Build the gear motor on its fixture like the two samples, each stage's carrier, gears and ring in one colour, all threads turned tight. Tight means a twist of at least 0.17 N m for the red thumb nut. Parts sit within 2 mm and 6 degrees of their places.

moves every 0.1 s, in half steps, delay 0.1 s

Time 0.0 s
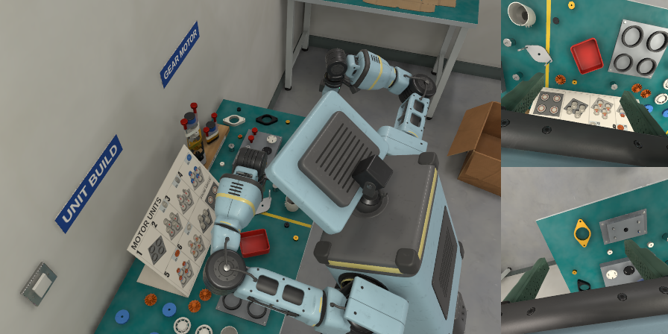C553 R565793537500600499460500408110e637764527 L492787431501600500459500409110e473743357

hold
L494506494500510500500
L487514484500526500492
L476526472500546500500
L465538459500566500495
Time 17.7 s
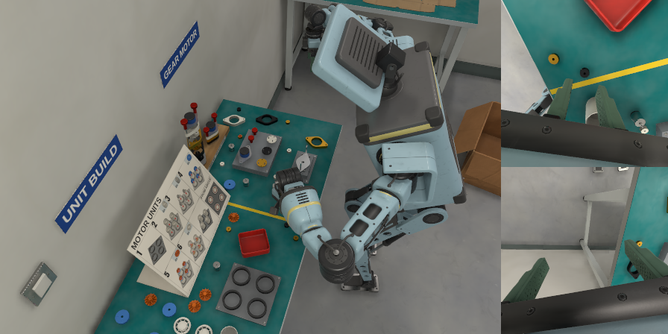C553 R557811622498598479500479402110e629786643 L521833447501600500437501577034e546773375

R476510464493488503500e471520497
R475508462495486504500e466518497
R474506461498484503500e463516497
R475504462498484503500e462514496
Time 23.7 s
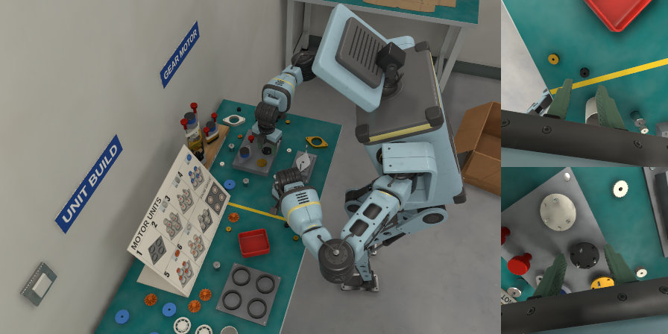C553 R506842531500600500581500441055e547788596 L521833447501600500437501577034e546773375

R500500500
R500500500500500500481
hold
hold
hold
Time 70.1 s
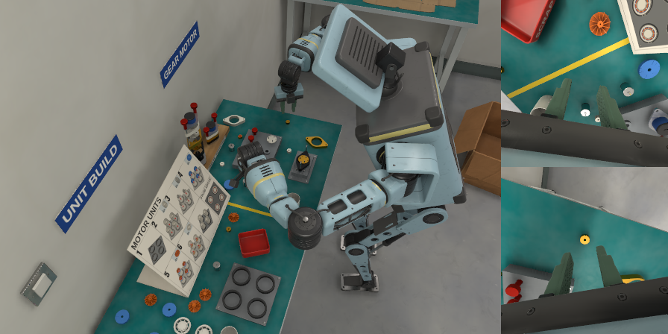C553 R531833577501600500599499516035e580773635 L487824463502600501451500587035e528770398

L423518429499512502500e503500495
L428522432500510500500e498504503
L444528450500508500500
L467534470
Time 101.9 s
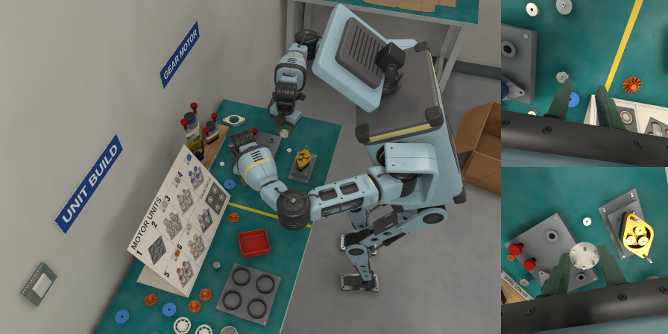C553 R528818529501600500581499441040e547768603 L485828484501600500465500406034e521772416

R576486419
R562512436
R535546463500500500500
R516564484
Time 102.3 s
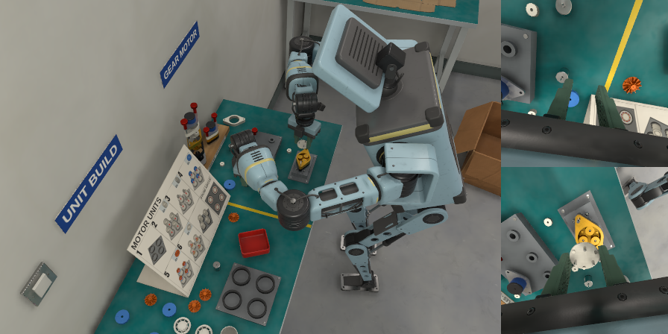C553 R541821515501600501581499441040e542770591 L485828484501600500465500406034e521772416

R503558495
R498538499
R499516502
hold
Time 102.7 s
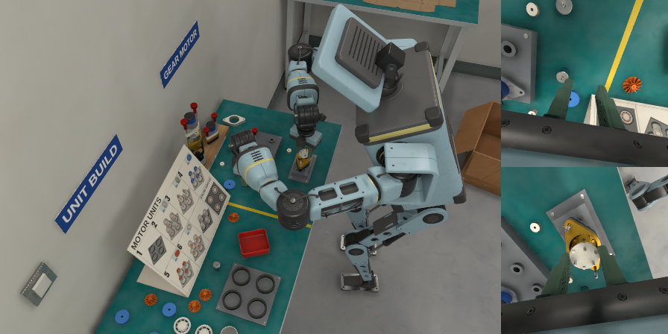C553 R542830514501600500581499441040e542775591 L485828484501600500465500406034e521772416

hold
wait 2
R500512500
R499526502
R499528502
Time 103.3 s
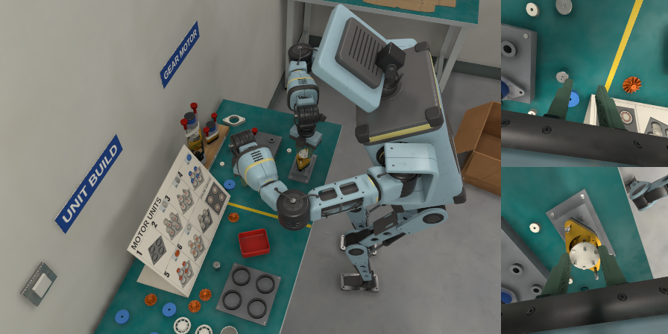C553 R542832515501600500581499442040e543777591 L485828484501600500465500406034e521772416

R499520502
R500512500
hold
hold
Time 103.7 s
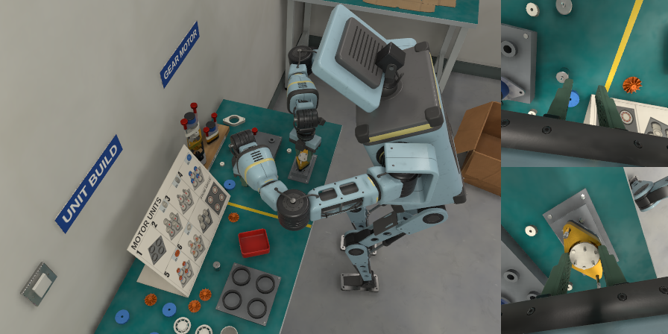C553 R541835515501600500581499442040e543778591 L485828484501600500465500406034e521772416

R500502500500500500510
R500502500500500500507
hold
hold
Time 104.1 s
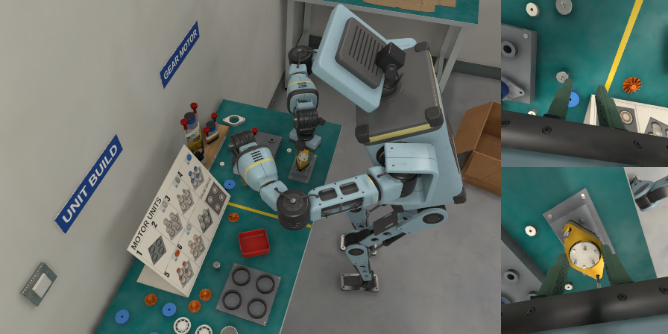C553 R541835515501600500581499441047e543778591 L485828484501600500465500406034e521772416

R500490500
R500470500
R499442502500504500500
R496418509500514500500e498448506
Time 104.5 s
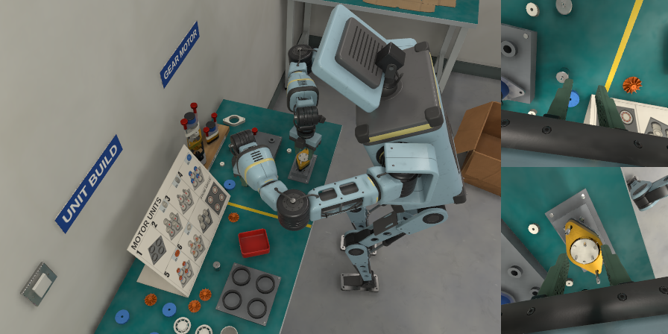C553 R541828515501600500580499441047e543775592 L485828484501600500465500406034e521772416

R485426526500536500494e506452523
R473464547500564500500e516476540
R467498560500584500496
R463512562500590500500
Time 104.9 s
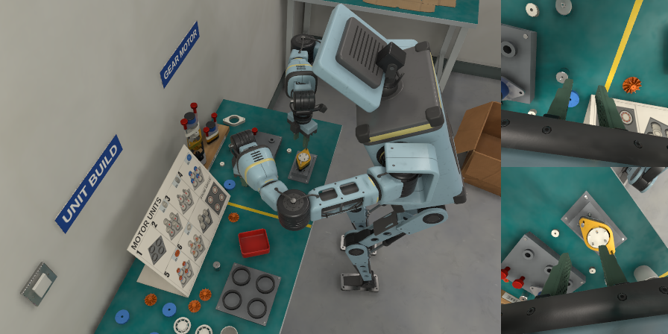C553 R536819524501600500547500412037e546769600 L485829484501600500465500407034e521772416

R465530559501584498497
R470552552501574498500
R480560537500554500500
R488552518501528503500e511520512
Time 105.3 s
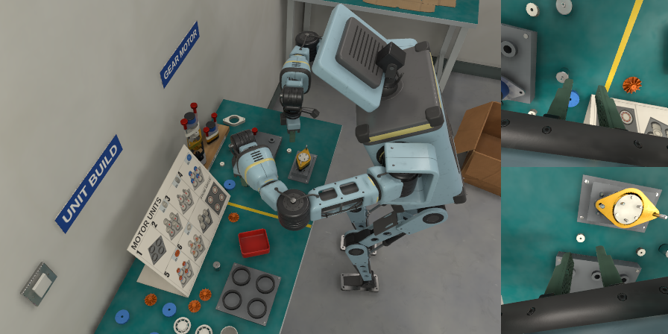C553 R530829535502600500494500400034e551775609 L485828484501600500465500406034e521772416

R496534507502510501500
R500514500
hold
hold
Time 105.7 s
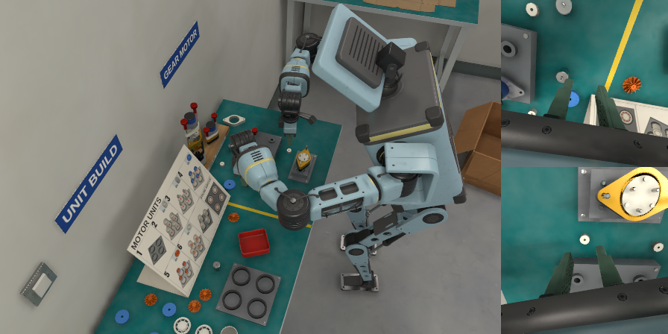C553 R529833536501600501489501401034e552776609 L485828484501600500465500406034e521772416

hold
R500504500500514500500
R500512500500528500500
R500532500500534500500
R502550501500532500500
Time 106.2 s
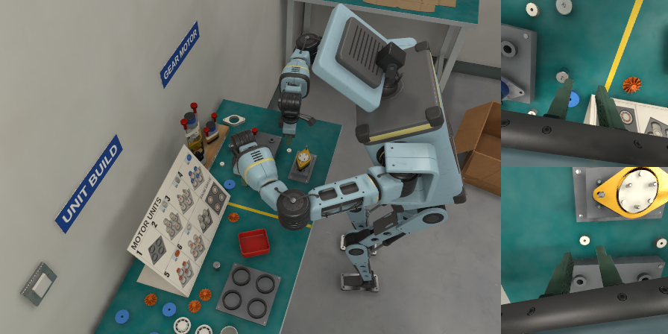C553 R529835536501600500476501403034e552779609 L485828484501600500465500406034e521772416

R502556501500520500500
R499552502
R500542500
R500530500
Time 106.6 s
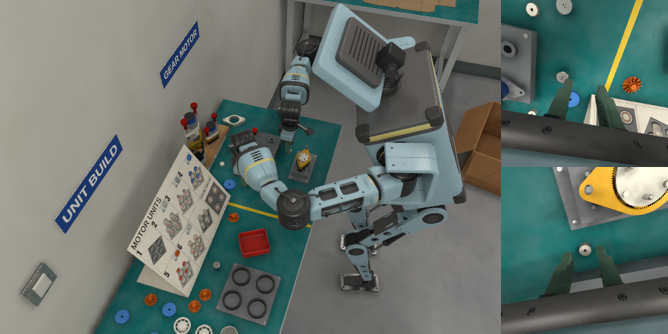C553 R530847536502600500464501407034e553785608 L485828484501600500465500406034e521772416

R500516500
hold
hold
hold
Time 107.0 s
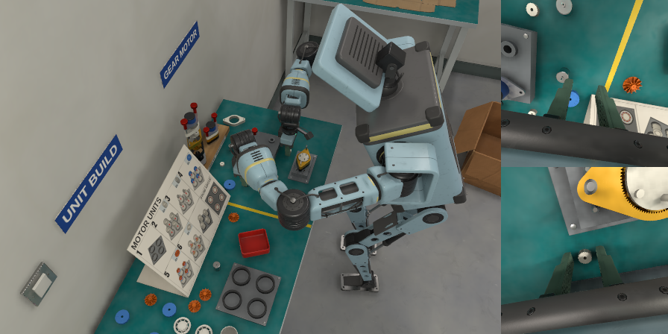C553 R530850536502600500464501407034e554786608 L485828484501600500465500406034e521772416

R500500500500500500479
hold
hold
hold
R500488500
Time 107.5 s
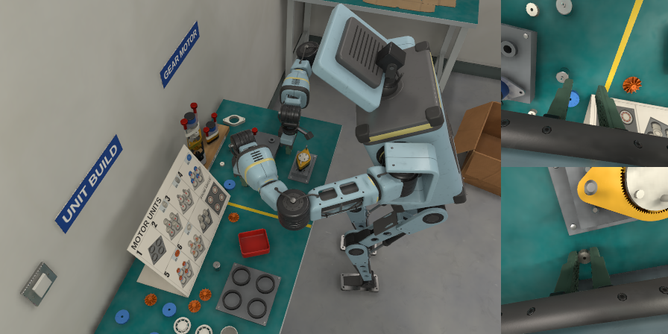C553 R530850536502600500464501407017e554786608 L485828484501600500465500406034e521772416

R500466500e495476504
R500438500e492462504
R500412500e491452503
R507404483
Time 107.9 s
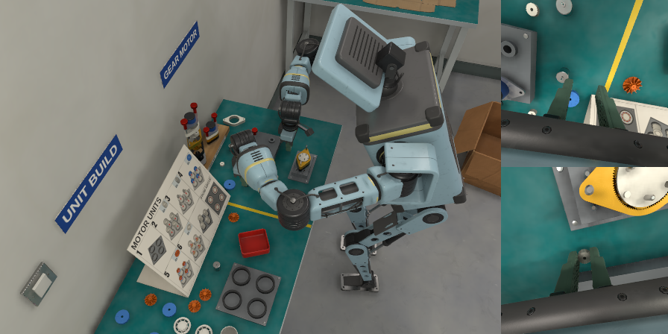C553 R530840536501600500464501407017e552779609 L485828484501600500465500406034e521772416

R520412456
R532436430500498500500
R538464415
R533494426
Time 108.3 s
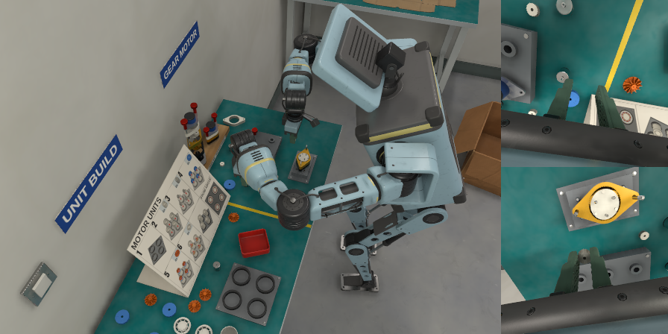C553 R534823525501600500465501406017e545773598 L485828484501600500465500406034e521772416

R520518456
R508524481
R502514494
hold
